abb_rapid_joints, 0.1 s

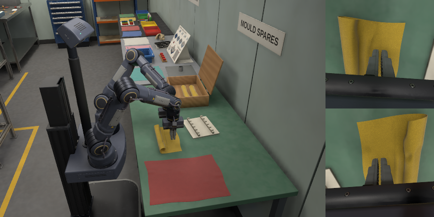R joints -20 31 1 99 -22 59 -59, 453 -96 46, 0 0 -100, -100 -5 0, 4. L joints -13 39 23 96 -34 64 -35, 440 21 44, 0 0 -100, 100 5 0, 5. Torso joints 408. Base. Camera 292 -1295 948, 8 86 -51, 99 -10 -2
T_ROB_R: MoveAbsJ [-19.5,31.4,0.9,98.6,-22.4,58.9,-59.2], vmax, fine, tool0;
T_ROB_R: g_MoveTo 4.0;
T_ROB_L: MoveAbsJ [-13.4,38.8,22.7,95.5,-34.4,64.2,-34.6], vmax, fine, tool0;
T_ROB_L: g_MoveTo 4.6;
Set_torso [407.8];
Set_base [0.0,0.0,0.0];

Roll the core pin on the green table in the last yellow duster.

T_ROB_R: MoveAbsJ [-21.0,26.7,1.2,104.7,-22.5,58.2,-57.0], vmax, fine, tool0;
T_ROB_R: g_MoveTo 7.0;
T_ROB_L: MoveAbsJ [-13.6,35.6,24.8,100.7,-34.1,63.6,-31.3], vmax, fine, tool0;
T_ROB_L: g_MoveTo 7.3;
Set_base [0.0,0.1,0.0];
